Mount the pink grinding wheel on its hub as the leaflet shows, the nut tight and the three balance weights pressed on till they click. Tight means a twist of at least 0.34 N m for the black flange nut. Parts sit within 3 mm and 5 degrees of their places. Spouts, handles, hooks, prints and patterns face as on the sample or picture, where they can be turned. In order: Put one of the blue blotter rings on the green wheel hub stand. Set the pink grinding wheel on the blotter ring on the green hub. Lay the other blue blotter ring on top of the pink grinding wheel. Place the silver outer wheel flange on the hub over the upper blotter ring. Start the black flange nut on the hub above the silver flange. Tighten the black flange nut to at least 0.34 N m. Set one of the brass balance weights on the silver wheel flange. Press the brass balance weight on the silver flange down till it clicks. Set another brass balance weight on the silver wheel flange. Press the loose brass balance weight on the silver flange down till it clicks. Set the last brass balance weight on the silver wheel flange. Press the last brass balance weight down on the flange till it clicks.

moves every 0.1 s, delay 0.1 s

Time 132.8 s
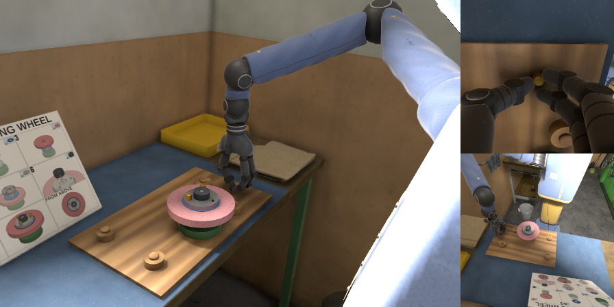C524 R515645516507600495581492442005t500485676i515516678m485509677e609515529

R501497498t500508497
R500494498500499500500i500491497m500497499
R499487495500497500500
R498480490500494500500
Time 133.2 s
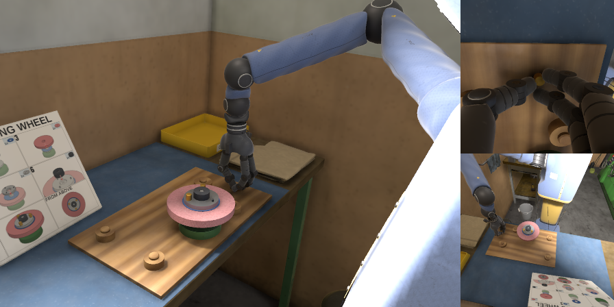C524 R515643515507600495582492444000t500488675i515516678m485504675e609514529

R495473481500489500500
R491469472500484500500
R489468464500481500500e484477490
R488468460500480499500
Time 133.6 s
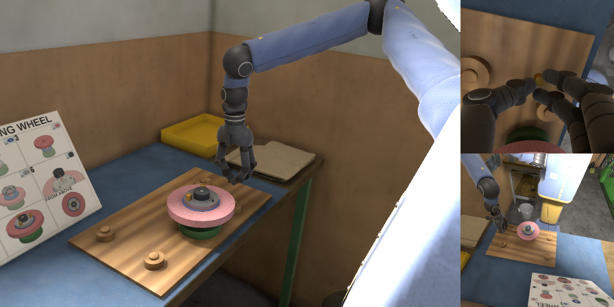C524 R513633507507600497591492460000t500488675i515516678m485504675e607509527

R488470458500479499500
R487472457499478500500
R487474456499478500500e479479487
R487475454499479500500e476478484
